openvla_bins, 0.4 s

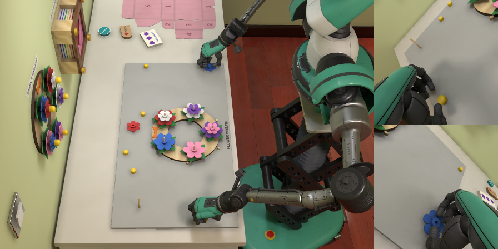R 95 -242 2127, -4 63 77, -99 10 -13, 10, tips 17 29 107, 18 64 108, 6 43 74, -10 40 66, -21 39 60. L 60 304 1649, -2 64 77, 97 20 -13, 16, tips 17 -25 106, 17 -68 108, 7 -44 74, -10 -41 66, -21 -39 59. Base. Camera 1491, 2 -64 -77

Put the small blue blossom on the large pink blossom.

128 129 129 128 128 128 19 128 126 128 129 126 128 128 128 128 128 128 128 128 128 128 128 128 128 128 128 128 43 128 128 128 128 128 128 128 128 128 128 128 128 128 128 128 128 128 128
